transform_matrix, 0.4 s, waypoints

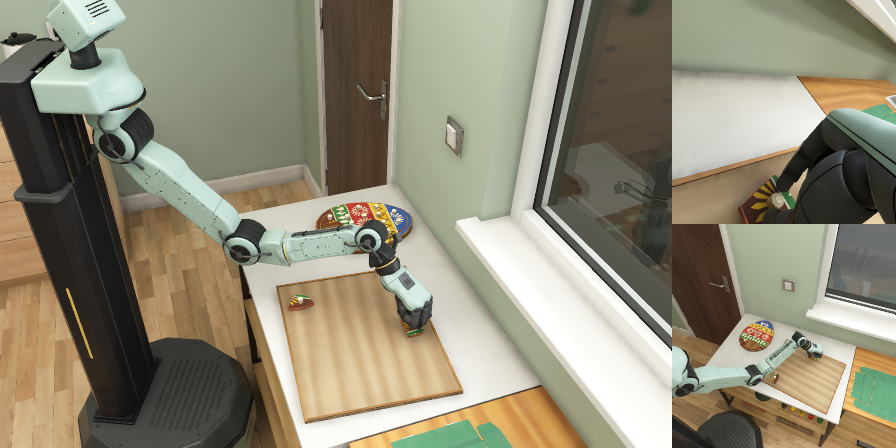R 807 -118 791, 0 0 -100, 83 -56 0, 10, tips 19 35 149, 21 77 150, 8 52 90, -13 48 79. Base. Camera 762 -1345 2025, -10 79 -60, 99 11 -2
matrix: 0.559 0.829 -0.003 0.807 0.829 -0.559 0.003 -0.118 0.001 -0.004 -1.000 0.791; gripper: 0.010; thumb: 0.019 0.035 0.149; index: 0.021 0.077 0.150; middle: 0.008 0.052 0.090; ring: -0.013 0.048 0.079
base: 0.000 0.000 0.000

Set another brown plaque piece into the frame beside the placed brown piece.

matrix: 0.559 0.829 -0.003 0.807 0.829 -0.559 0.003 -0.118 0.001 -0.004 -1.000 0.789; gripper: 0.004; thumb: 0.019 0.039 0.149; index: 0.021 0.072 0.150; ring: -0.013 0.049 0.079
